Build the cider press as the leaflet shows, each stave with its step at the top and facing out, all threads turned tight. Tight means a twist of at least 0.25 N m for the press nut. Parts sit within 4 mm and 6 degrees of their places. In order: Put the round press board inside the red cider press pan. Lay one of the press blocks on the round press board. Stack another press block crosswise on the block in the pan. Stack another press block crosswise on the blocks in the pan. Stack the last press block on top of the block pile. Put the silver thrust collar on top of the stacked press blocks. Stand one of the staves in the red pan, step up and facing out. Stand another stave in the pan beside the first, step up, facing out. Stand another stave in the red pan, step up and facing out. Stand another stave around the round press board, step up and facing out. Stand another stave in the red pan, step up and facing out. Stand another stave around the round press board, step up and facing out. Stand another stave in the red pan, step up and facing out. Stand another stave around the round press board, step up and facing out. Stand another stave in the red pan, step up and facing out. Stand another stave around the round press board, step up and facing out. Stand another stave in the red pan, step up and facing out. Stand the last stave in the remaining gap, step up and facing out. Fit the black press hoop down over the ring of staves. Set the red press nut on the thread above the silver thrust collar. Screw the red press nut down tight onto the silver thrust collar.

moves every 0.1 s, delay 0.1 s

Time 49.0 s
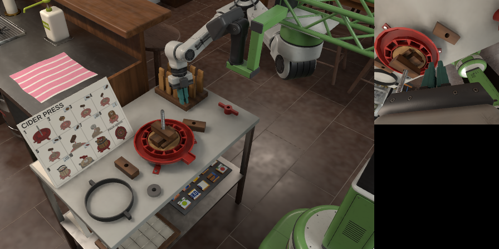C544 R496749545513595473590500544010e561661593

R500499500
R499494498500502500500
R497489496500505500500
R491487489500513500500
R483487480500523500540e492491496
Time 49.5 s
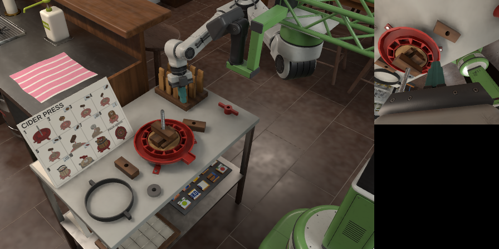C544 R495746544512595473591500541000e561660593

R475490471500533500540e486488493
R469495466500541500540e478488489
R468498465500543500540e475483486
R470499466500541500540e473484484
R471500468500540500540
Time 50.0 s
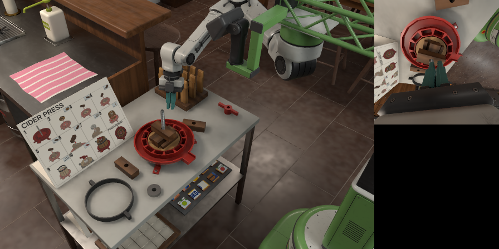C544 R480742527493596471597500474012e552653588

R472503469500539500540e473508486
R472505470500538501535e476533491
R471511468500541501500e476563492
R468518466500546500500
R466528464500549500500e460562465
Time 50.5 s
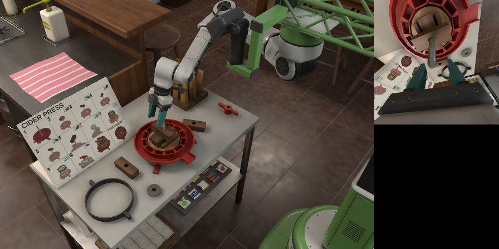C544 R465746510476596484554500416057e538664582

R466537463500549501500e458557454
R468543464500548501500e460550446
R470545466501546500500e464543440
R474544469501542500500e471537440
R478538473500536500500e478530444
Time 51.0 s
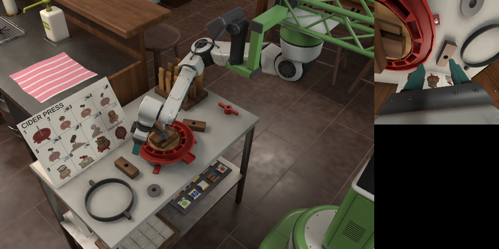C544 R448767491472596508471500404061e517692557

R482529479500529501500e485523452
R488522485500521501500e490517463
R492514490500514500500e494509475
R495507495500508500500
R498503498
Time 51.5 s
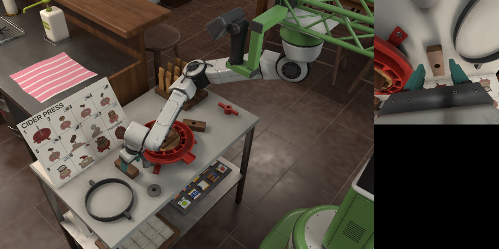C544 R440779482478596519435500424061e510703534

R500501499500501500500
hold
hold
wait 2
R501506501
R502514502
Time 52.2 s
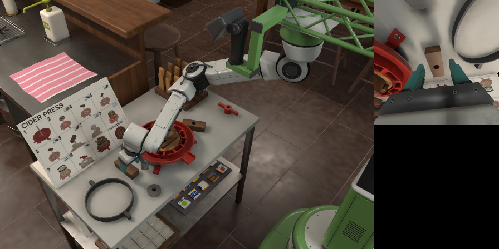C544 R440780482478596519433500425061e509704532

R503522502
R502524501500500500460
R501519500500500500460
R500510500500500501460e500502497
hold
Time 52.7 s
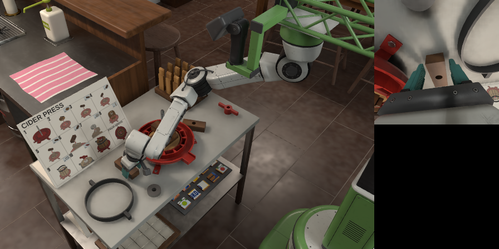C544 R441790482478596520433500425061e511709530

R500500500500500500460
R501500500500500500460
R500500500500500500490
R500500500500500500490
R500500500500500500490
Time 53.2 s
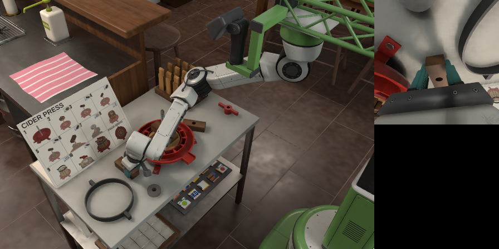C544 R441791482478595520433500425042e511709530

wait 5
R500493500
R501484500
R501470502500499500500
R503457504500496500500e497478520
R507445509500491500500e499470530
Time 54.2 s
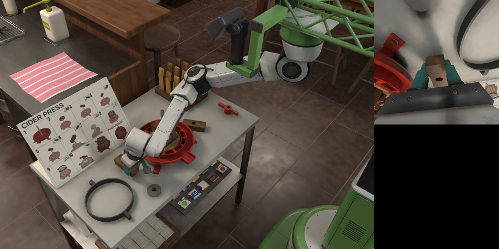C544 R441784483478596519434500425041e511706532

R512440515500485500500e504467539
R518441522500478499500e511467546
R523444527501472499500e519465552
R526447530501468500500e526462554
R528449532500465500500
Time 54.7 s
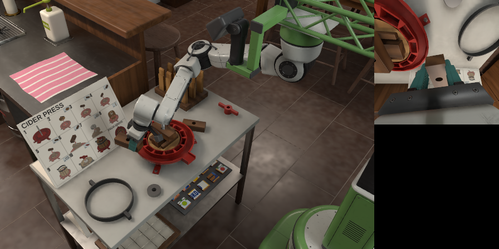C544 R447757490473596513456500410041e515690554

R530450533500464499500
R531453534500463499500
R532461535500461499500e547470542
R533472536500461500500
R532485533500463500500
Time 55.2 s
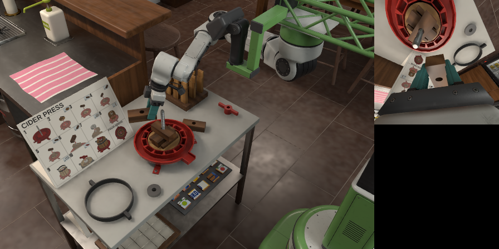C544 R464730509471596492527500404041e536672580

R529497530500467500500
R521504523500475500500e531499516
R515506515499483499500e519500509
R508505508500490499500e509500505
R504503505500496500500
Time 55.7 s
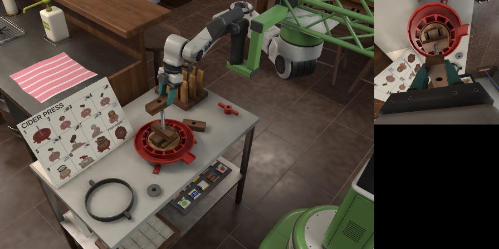C544 R477728523479595479572500430041e555669591

hold
hold
hold
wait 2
R501504500500499500500
R501510500
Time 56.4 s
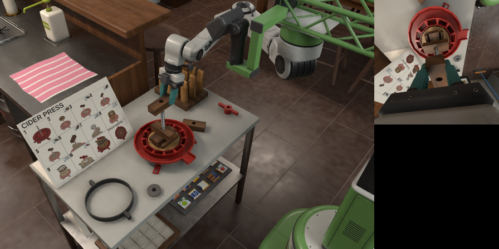C544 R478729524480596478574500433041e556670592

R501514500
R501516500
R500520500
R500526500
R500535500e500520498
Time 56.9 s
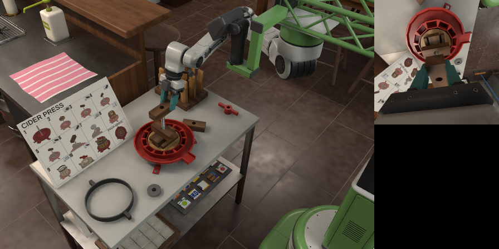C544 R479738524481596478575500433041e557675592

R501542500e500523497
R501539500
R501530500
R500518500
R500509500
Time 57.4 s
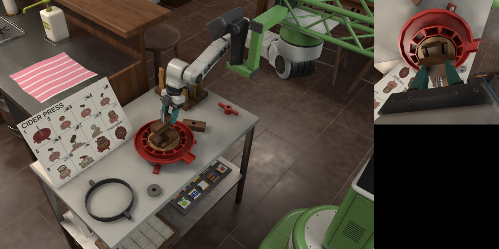C544 R479757525481596478575500433041e557687590

hold
R500500500
hold
hold
R500500500500500500511
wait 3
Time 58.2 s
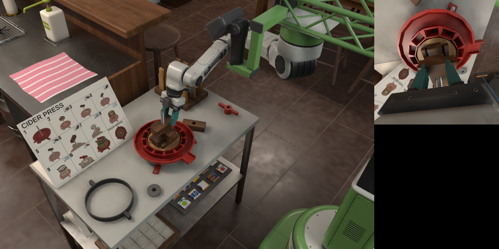C544 R479758524480596478575500433044e557689590

hold
hold
R501496501
R503491503
R507483507
R511475512501502500500
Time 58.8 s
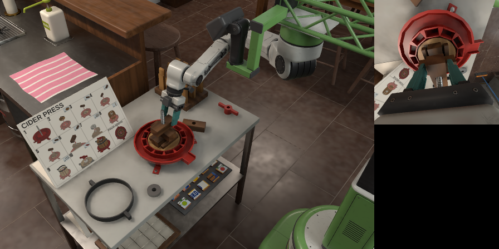C544 R479757525480596478575500433053e558688591

R516478517502507498500
R520490521503515496500e519488508
R523510524504523495508e520500506
R526528527505531493500e521514504
R528541528504536491500e519526500
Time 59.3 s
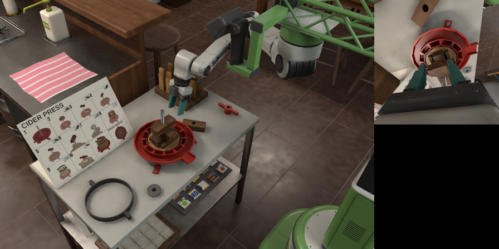C544 R488751535481597486559500419053e567682595

R529547528503538489500e518530498
R528546525502537489500e516529496
R525539521502532491500
R519530516501525493500
R513522511500518495500
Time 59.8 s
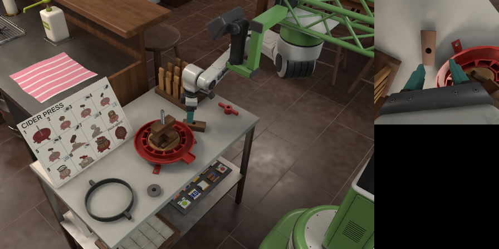C544 R501772547493600499503499400061e577697594

R509514507500511497500
R505507504500506498500
R502502502
hold
R500500500
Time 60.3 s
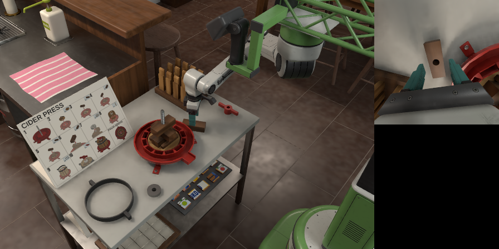C544 R507781552500600500478500402061e580702592

hold
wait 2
R500507500
R499514501500501500500
R499521502
R500524501500500500460e499511496
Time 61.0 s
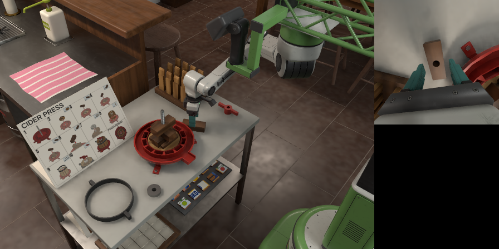C544 R507784552500600500478500402061e580703592

R500519501500500500460e499508497
R500510500500500500460e500505498
R500503500500500501460e501502499
R500501500500500501460
R500500500500500500460
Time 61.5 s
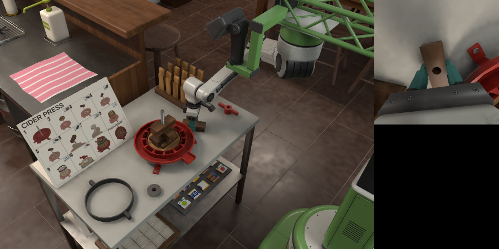C544 R507792553500600500478500403042e579707590

R500500500500500500490
R500500500500500500490
R501500500500500500490
hold
R500500500
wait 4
R500493500
R500485499
